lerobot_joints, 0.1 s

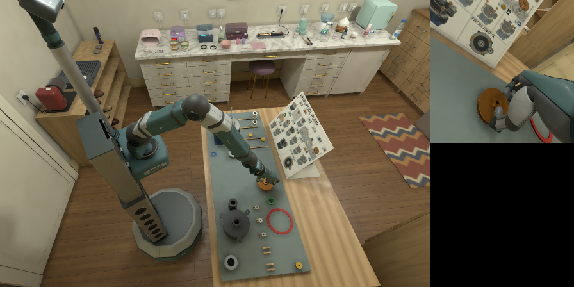R joints 43 48 99 -4 0, 521 -410 918, 0 0 -100, 73 -68 0, 20, tips 16 23 106, 17 72 108, 6 44 74. Torso joints 720. Base. Camera 6 -718 1921, 34 53 -78, 84 -54 0
{"j1.pos": 43.0, "j2.pos": 48.2, "j3.pos": 98.8, "j4.pos": -4.1, "j5.pos": 0.1, "grip.pos": 21, "thumb_x.pos": 16.4, "thumb_y.pos": 22.8, "thumb_z.pos": 106.3, "index_x.pos": 16.7, "index_y.pos": 71.8, "index_z.pos": 107.6, "middle_x.pos": 5.7, "middle_y.pos": 43.6, "middle_z.pos": 73.9, "t1.pos": 720.4, "forward.pos": 0.0, "left.pos": 0.0, "turn_left.pos": 0.0}

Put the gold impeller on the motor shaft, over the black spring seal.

{"j1.pos": 42.8, "j2.pos": 49.6, "j3.pos": 98.6, "j4.pos": -5.3, "j5.pos": 0.1, "grip.pos": 21, "thumb_x.pos": 16.4, "thumb_y.pos": 22.3, "thumb_z.pos": 107.1, "index_x.pos": 16.7, "index_y.pos": 71.5, "index_z.pos": 108.2, "middle_x.pos": 5.7, "middle_y.pos": 43.6, "middle_z.pos": 74.0, "t1.pos": 720.4, "forward.pos": 0.0, "left.pos": 0.0, "turn_left.pos": 0.0}
